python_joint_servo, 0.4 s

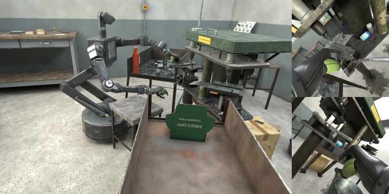R joints 29 29 -52 77 -61 -25 107, 638 -157 573, 73 13 -68, 66 12 74, 17, tips 15 24 124, 15 69 126, 6 44 74, -10 40 66, -21 39 60. L joints 95 7 -95 58 53 -69 70, 695 34 798, 17 3 -99, -97 -19 -17, 0, tips 33 -78 95, 29 -110 121, 6 -40 64, -10 -38 59, -22 -37 55. Torso joints 188. Base. Camera 763 -1695 1253, -17 89 -41, 98 20 2
right.servo_j([0.510, 0.512, -0.911, 1.346, -1.071, -0.443, 1.859])
right.gripper.move(0.017)
right.move_thumb(0.015, 0.024, 0.124)
right.move_index(0.015, 0.069, 0.126)
right.move_middle(0.006, 0.044, 0.074)
right.move_ring(-0.010, 0.040, 0.066)
right.move_little(-0.021, 0.039, 0.060)
left.servo_j([1.663, 0.119, -1.652, 1.006, 0.931, -1.206, 1.224])
left.gripper.move(0.000)
left.move_thumb(0.033, -0.078, 0.095)
left.move_index(0.029, -0.110, 0.121)
left.move_middle(0.006, -0.040, 0.064)
left.move_ring(-0.010, -0.038, 0.059)
left.move_little(-0.022, -0.037, 0.055)
torso.move(0.188)
base.move(0.000, 0.000, 0.000)

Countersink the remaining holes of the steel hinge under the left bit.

right.servo_j([0.511, 0.514, -0.911, 1.347, -1.070, -0.443, 1.859])
right.move_thumb(0.015, 0.025, 0.124)
right.move_index(0.015, 0.069, 0.125)
left.servo_j([1.685, 0.114, -1.631, 0.992, 0.958, -1.232, 1.188])
left.move_thumb(0.033, -0.078, 0.094)
left.move_index(0.029, -0.105, 0.123)
left.move_ring(-0.010, -0.038, 0.058)
